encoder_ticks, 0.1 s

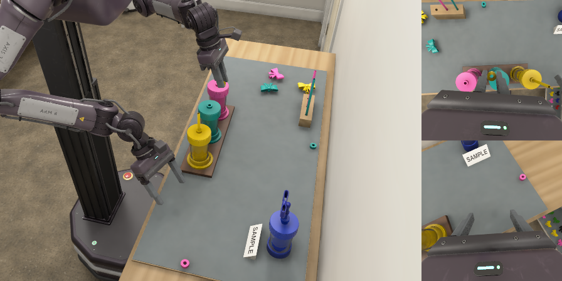R joints -38 38 -20 114 24 -45 44, 333 -309 895, 53 -22 -82, -38 -93 1, 83. L joints -1 12 -38 117 -12 -94 44, 400 25 1033, 32 -5 -95, -13 -99 0, 20. Torso joints 929. Base. Camera 614 -995 1823, -17 69 -71, 97 24 1
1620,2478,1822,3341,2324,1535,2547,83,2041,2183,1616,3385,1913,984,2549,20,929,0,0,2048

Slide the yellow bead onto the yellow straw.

1619,2478,1823,3341,2324,1535,2548,83,2086,2142,1541,3364,1905,957,2560,11,929,0,0,2048
